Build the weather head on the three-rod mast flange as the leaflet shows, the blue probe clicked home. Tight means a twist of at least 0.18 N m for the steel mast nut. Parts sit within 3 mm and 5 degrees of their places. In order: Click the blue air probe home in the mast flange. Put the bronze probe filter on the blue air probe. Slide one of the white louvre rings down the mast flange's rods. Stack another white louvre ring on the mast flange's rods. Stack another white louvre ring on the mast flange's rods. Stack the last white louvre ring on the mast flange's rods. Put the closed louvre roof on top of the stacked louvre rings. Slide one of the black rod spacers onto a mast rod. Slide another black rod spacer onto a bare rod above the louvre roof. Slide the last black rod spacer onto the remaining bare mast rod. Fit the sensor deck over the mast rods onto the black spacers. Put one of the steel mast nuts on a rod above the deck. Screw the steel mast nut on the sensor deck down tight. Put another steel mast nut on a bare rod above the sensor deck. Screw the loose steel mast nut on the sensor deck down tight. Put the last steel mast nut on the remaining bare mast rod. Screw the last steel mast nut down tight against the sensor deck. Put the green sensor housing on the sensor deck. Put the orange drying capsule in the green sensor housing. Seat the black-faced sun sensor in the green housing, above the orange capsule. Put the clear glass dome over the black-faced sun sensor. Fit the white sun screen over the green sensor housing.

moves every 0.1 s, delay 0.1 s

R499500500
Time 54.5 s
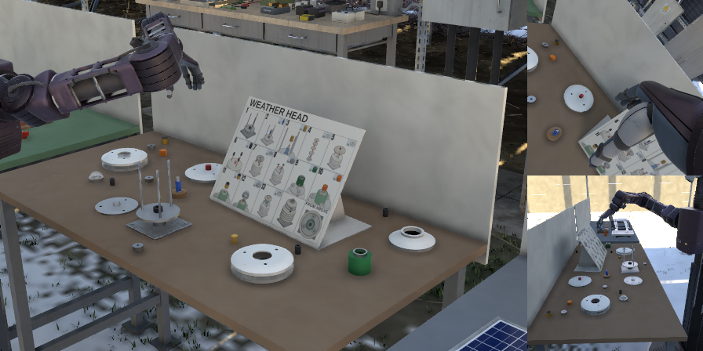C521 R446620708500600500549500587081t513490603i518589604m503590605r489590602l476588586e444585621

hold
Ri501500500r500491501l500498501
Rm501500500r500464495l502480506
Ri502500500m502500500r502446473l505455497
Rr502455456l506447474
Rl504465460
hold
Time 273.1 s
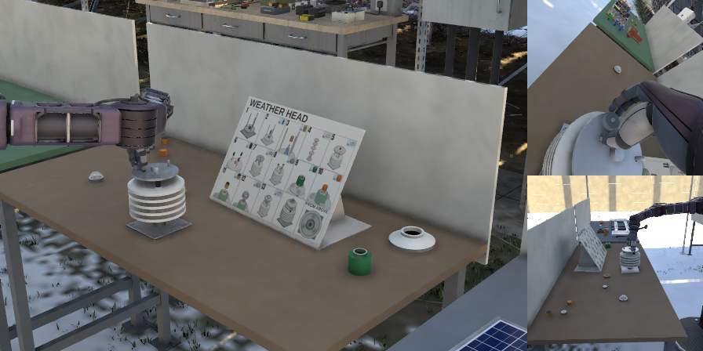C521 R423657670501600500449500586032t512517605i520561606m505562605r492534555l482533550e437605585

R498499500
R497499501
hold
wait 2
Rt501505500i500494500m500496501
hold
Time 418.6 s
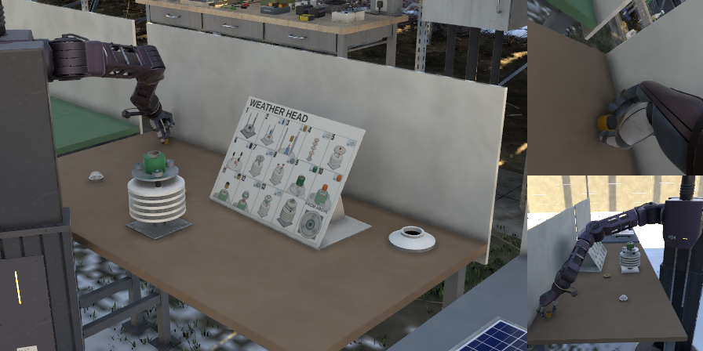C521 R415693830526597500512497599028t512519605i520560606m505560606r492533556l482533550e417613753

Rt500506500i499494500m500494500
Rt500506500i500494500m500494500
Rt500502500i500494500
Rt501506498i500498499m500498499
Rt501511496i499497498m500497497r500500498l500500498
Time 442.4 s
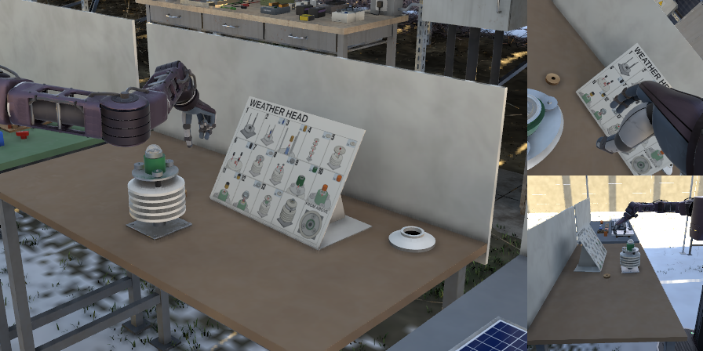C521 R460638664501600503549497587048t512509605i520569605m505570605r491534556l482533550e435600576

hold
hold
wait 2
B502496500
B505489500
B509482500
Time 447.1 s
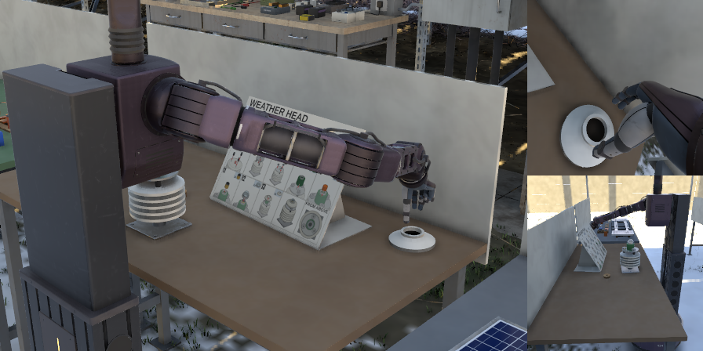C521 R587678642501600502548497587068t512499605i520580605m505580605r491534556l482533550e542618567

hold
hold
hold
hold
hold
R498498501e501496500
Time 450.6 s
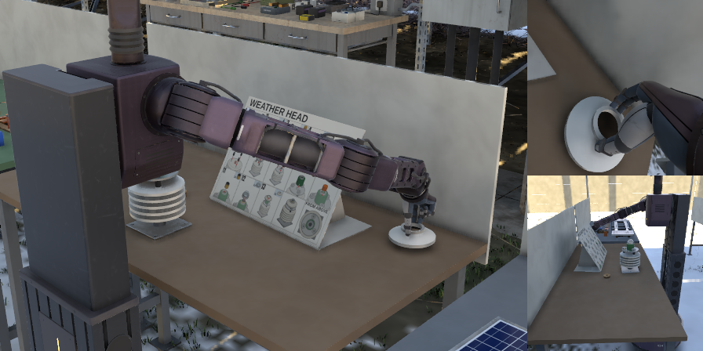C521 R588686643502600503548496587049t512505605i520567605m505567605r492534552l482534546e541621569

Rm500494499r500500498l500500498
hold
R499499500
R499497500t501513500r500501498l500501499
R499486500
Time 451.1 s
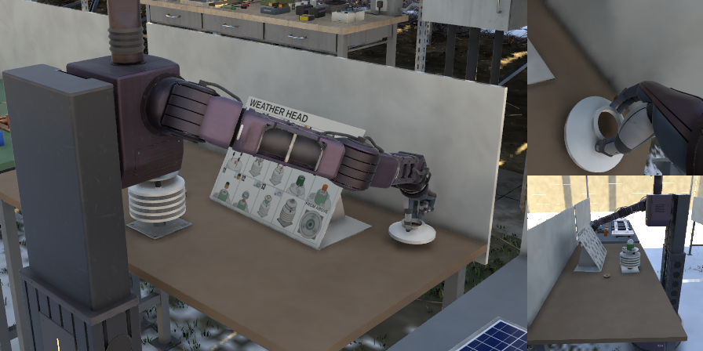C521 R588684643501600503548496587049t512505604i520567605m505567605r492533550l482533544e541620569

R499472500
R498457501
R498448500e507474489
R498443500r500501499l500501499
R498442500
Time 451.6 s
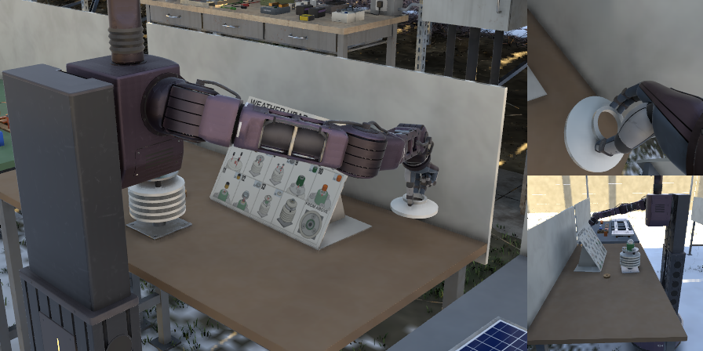C521 R588665643502600503549496587049t513505605i520567605m505567605r492534548l482534543e543612564

R498442500
R499441501
R499442501
R497443501
R494442501e502475502
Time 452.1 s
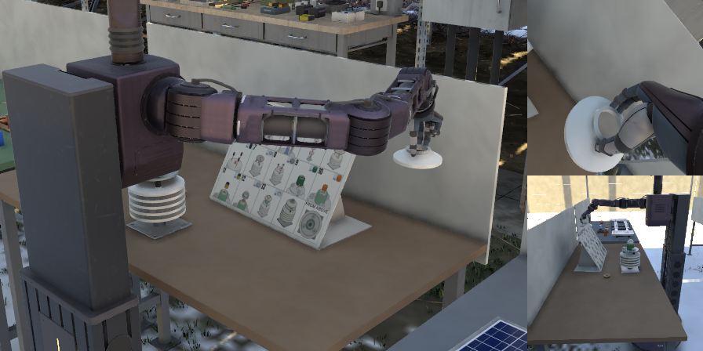C521 R588637643502600503549496587049t513505605i520567605m505567605r492535547l482535543e545600562

R488446502500499500500e500476502
R475458504500495500500e499482497
R462474506500490500500
R452489507500488500500
R446499509500487500500
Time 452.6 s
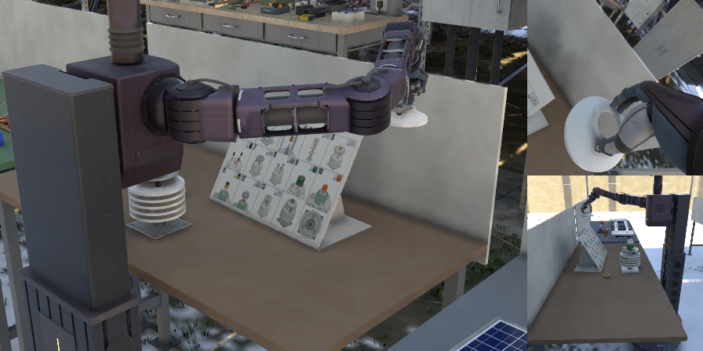C521 R576613645502600504540496592049t513505605i520567605m505567605r492535547l482535543e545590562

R442504510500486500500
R442505510500486500500
R442505510500486500500
R441505510500486501500
R442505510500486501500e501500508
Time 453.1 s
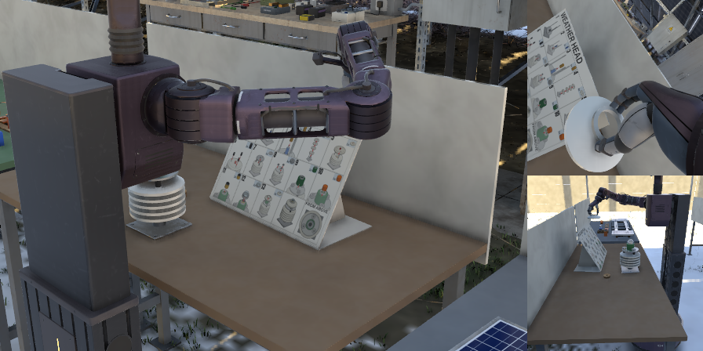C521 R550615649502600504519496598049t513505605i520567605m505567605r492535547l482535543e545591561

R443505510500486501500e500498513
R441505510500486500500
R442505510500486500500
R442504510500486500500
R443505510500486501500
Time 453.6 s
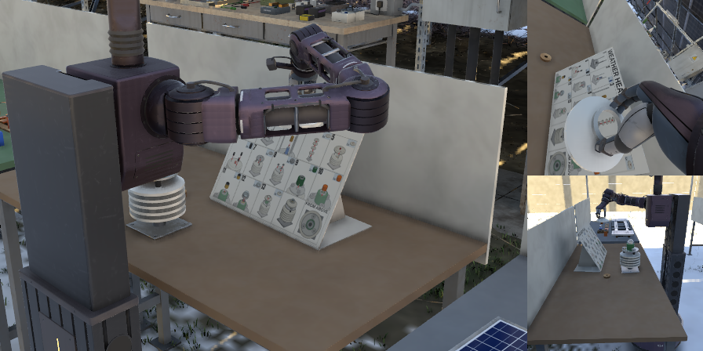C521 R519617654501600504493496600049t513505605i520567605m505567605r492535547l482535543e546591569

R443505510500486500500
R443505510500486500500
R442505509500487500500
R443504509500487500500
R442504509500486500500e485495542
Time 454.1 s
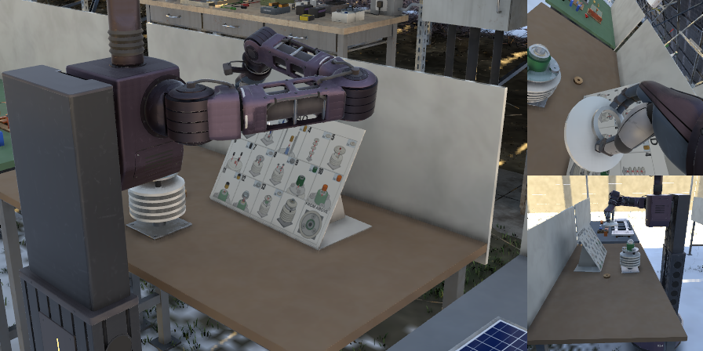C521 R486620659500600504466496594049t513505605i520567605m505567605r492535547l482535543e543591588

R443505510500486500500e482498543
R443505510500486500500e476500545
R442505510500486501500e474501543
R443504509500487501500
R443504509500487500500
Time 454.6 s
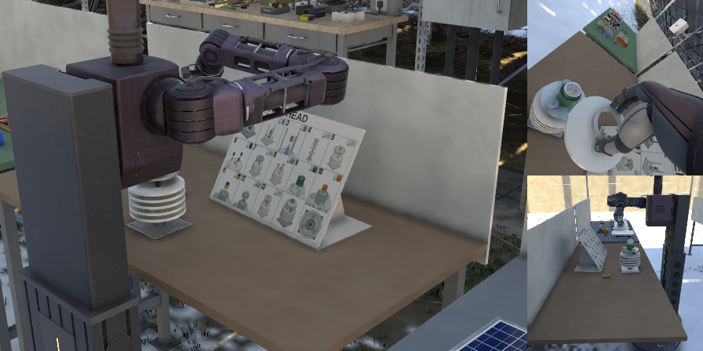C521 R456623664499600504443496582049t513505605i520567605m505567605r492535547l482535543e531590611

R448505508500486500500
R455507507501487500500
R467519505501491500500e478508519
R478532503e486512512
R489537501
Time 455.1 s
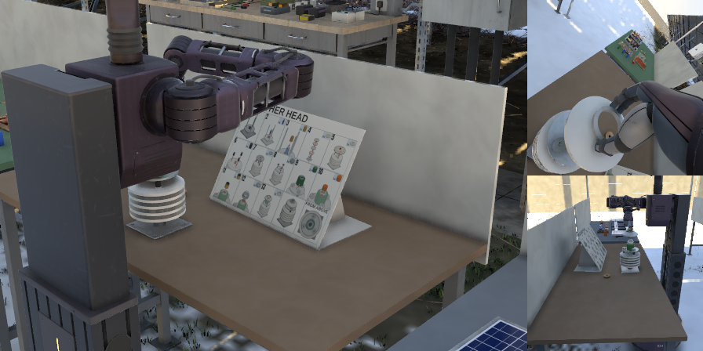C521 R433630668499600504428497569049t513505605i520567605m505567605r492535547l482535543e515592628

R497534500
R500520499
hold
R499501500
R499500500
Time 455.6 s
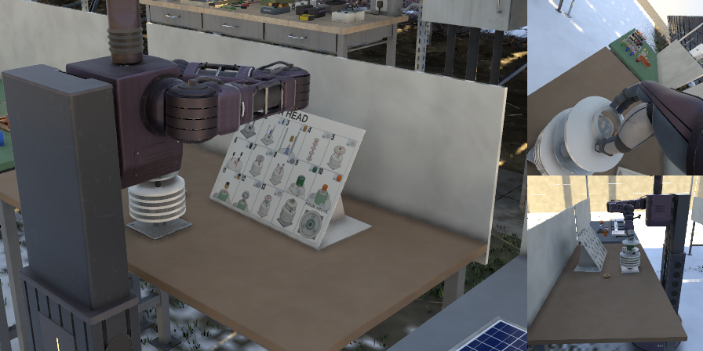C521 R432641668499600504428496569049t513505605i520567605m505567605r492535547l482535543e513599629

hold
hold
hold
R500500499
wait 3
R500505500
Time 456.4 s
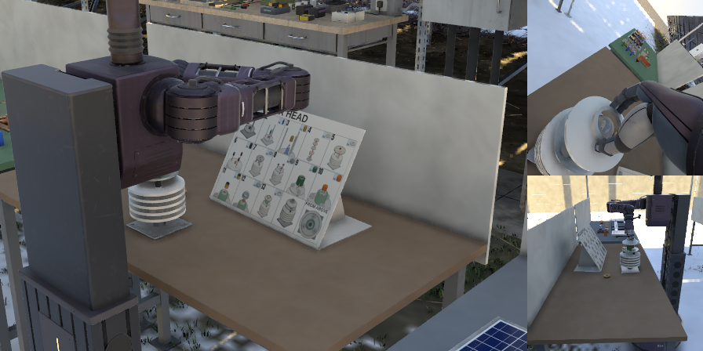C521 R432641667499600504428496569049t513505605i520567605m505567605r492535547l482535543e513599629

R500510500
R500511500
R500509500
R499508499
R499508499e498511499
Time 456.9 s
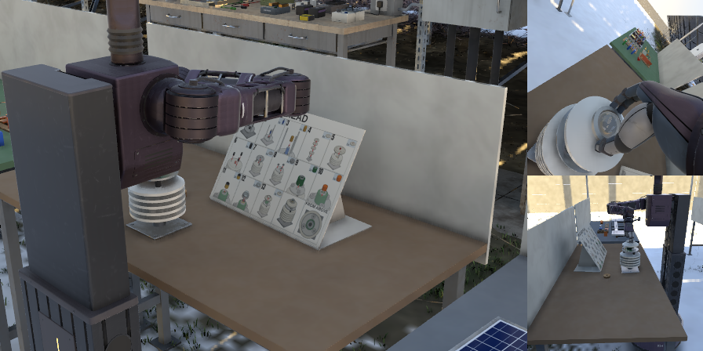C521 R432645668499600504428496569049t513505605i520567605m505567605r492535547l482535543e514602629

Re498511499
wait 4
R499501500
hold
hold
R499502500t500509500i499496500m500496500r500501500
Rt500503500i500499500m500499500
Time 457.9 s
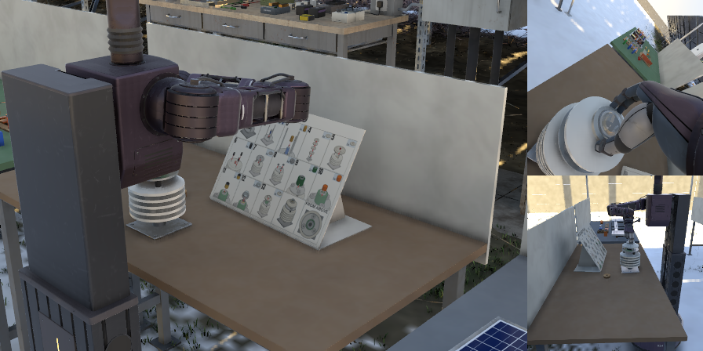C521 R432647667499600504428496569049t512505605i520567605m505567605r492535547l482535543e513606628

R499501499t500499500i500501500m500501500r500499500
Rt500497500i500503500m500503500r500499500
R499501500t500495500i500505500m500505500
Rt501493500i500510500m500511500r500499503l500499503
Rt501493500m500509500
Rt500496500m500505500r500499506l501498505
Rt500503500l500500503
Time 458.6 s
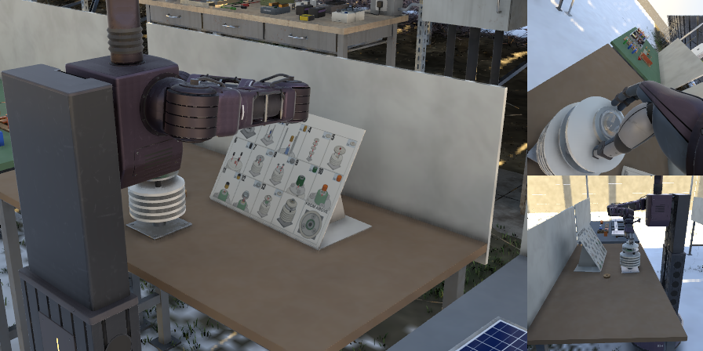C521 R432648667499600504428497569067t513497605i520577605m505577605r492534549l481534545e513606628

Rl500500503
R499498500r500500502l500500501
R499492500r500500502l501499502
R499483500l501499502
R499471500l500500501
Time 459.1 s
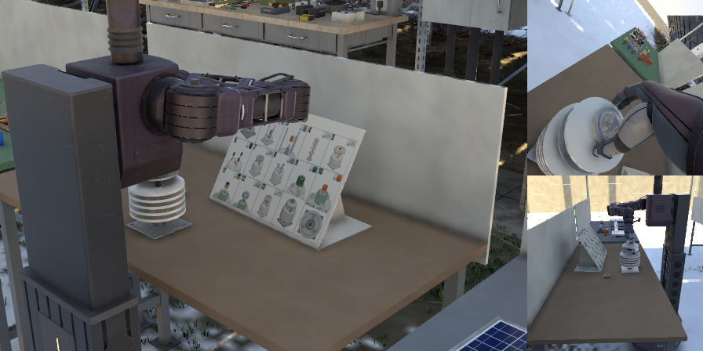C521 R432647667499600504428497569066t513500605i520578605m505578605r492534554l482534548e513605628

R500460499l500500501e500462503
R500455499e500442500
R499454500e498436496
R499461500e497447493
R499471499e498462492
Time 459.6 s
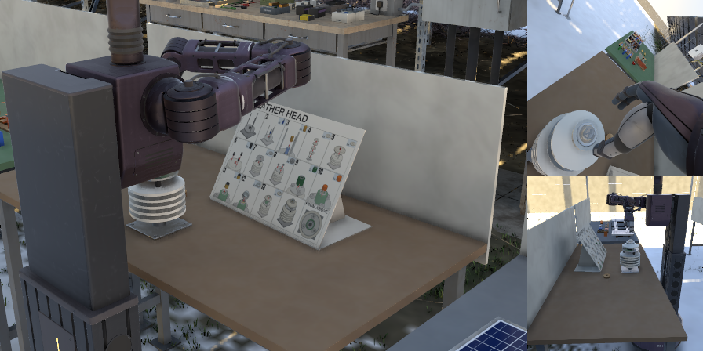C521 R432629667499600504428497569065t513500605i520578605m505578605r492534555l482533550e513583628

R499485500e498479495
hold
R499500500
R499500500
hold
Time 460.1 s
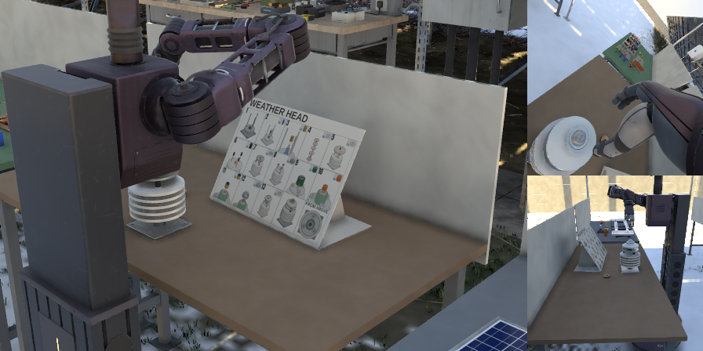C521 R432618667499600504428496569065t513500605i520578605m505578605r492534555l482533550e513572626

hold
hold
hold
hold
hold
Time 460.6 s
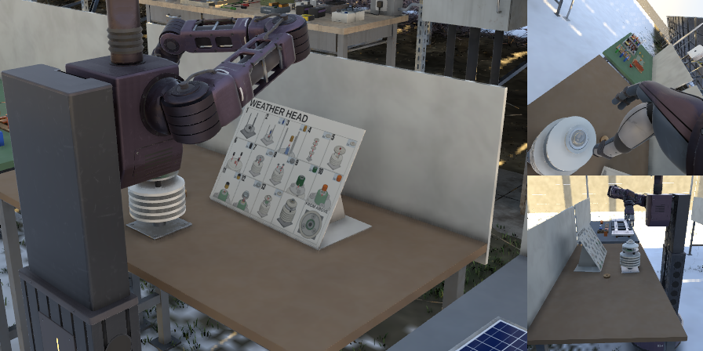C521 R432618667499600504428496569065t513500605i520578605m505578605r492534555l482533550e513572626

hold
hold
hold
hold
hold
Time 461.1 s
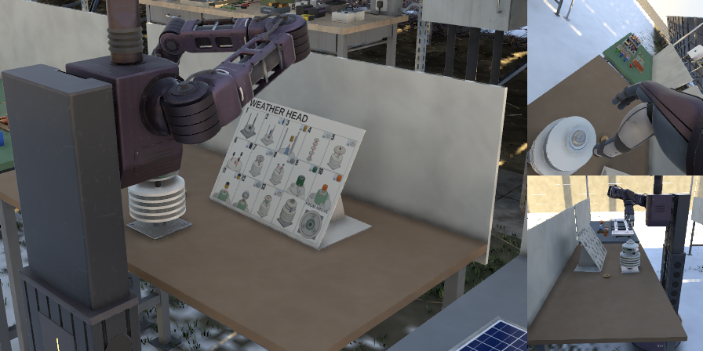C521 R432618667499600504428496569065t513500605i520578605m505578605r492534555l482533550e513572626

done
